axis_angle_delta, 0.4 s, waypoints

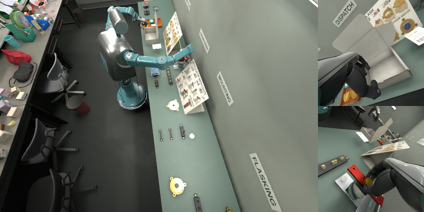R 586 -377 135, 0 0 -100, 25 97 0, 24, tips 15 27 124, 24 66 126, 6 66 126. L 462 238 173, 1 0 -100, -99 17 -1, 24, tips 16 -20 106, 16 -74 107, 6 -43 74. Base. Camera -143 -1184 1168, 20 39 -90, 85 -52 -3

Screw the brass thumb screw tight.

right position: 0.0 0.0 -0.1; rotation: -0.05 0.01 1.00 10.5; gripper: 0.5; thumb: 0.1 1.0 -0.3; index: -0.1 -0.7 -0.1; middle: 0.0 -0.6 -0.2
left position: 0.0 0.0 -0.1; rotation: -0.22 0.18 0.96 0.9; gripper: 2.4; thumb: 0.0 0.0 0.0; index: 0.0 0.0 0.0; middle: 0.0 0.0 0.0
base: 0.0 -0.1 0.0
